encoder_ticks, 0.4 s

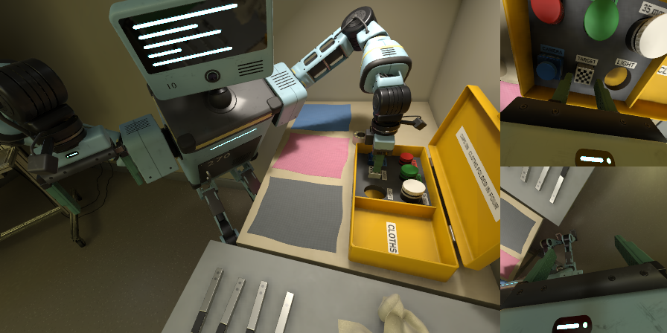R joints 37 130 32 108 139 -102 35, 359 -346 1111, 0 0 -100, 0 -100 0, 110. L joints 4 132 26 114 119 -66 77, 472 335 874, 0 0 -100, 64 -77 0, 42. Torso joints 270. Base. Camera 808 -224 1397, -72 30 -63, 50 85 -16
2470,3523,2411,3277,3631,884,2444,110,2098,3549,2341,3340,3407,1292,2929,42,270,0,0,2048

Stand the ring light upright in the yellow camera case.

2470,3523,2411,3277,3631,884,2444,110,2105,3550,2345,3336,3414,1282,2925,42,270,0,0,2048
